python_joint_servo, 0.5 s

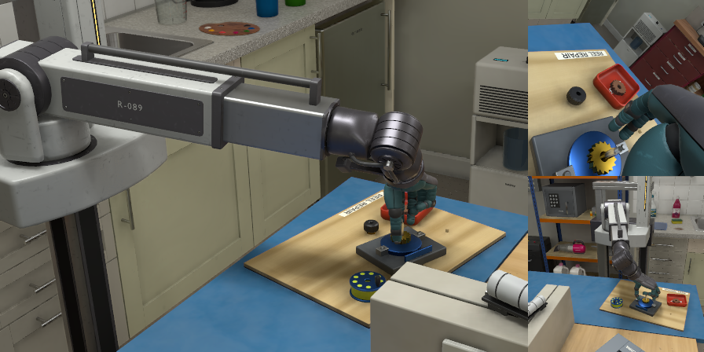R joints -18 85 143 37 -86 -94, 590 295 64, 1 0 -100, -33 95 -1, 53, tips 15 14 122, 24 82 123, 6 82 123, -8 32 78, -18 32 70. Torso joints 705. Camera 1248 -819 751, -59 69 -41, 77 63 -6
arm.servo_j([-0.318, 1.475, 0.143, 0.642, -1.497, -1.645])
arm.gripper.move(0.053)
arm.move_thumb(0.015, 0.014, 0.122)
arm.move_index(0.024, 0.082, 0.123)
arm.move_middle(0.006, 0.082, 0.123)
arm.move_ring(-0.008, 0.032, 0.078)
arm.move_little(-0.018, 0.032, 0.070)
torso.move(0.705)

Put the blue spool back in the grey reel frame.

arm.servo_j([-0.239, 1.534, 0.092, 0.659, -1.428, -1.773])
arm.gripper.move(0.070)
arm.move_thumb(0.015, 0.005, 0.122)
arm.move_index(0.024, 0.090, 0.123)
arm.move_middle(0.006, 0.090, 0.123)
arm.move_ring(-0.008, 0.032, 0.077)
arm.move_little(-0.018, 0.032, 0.071)
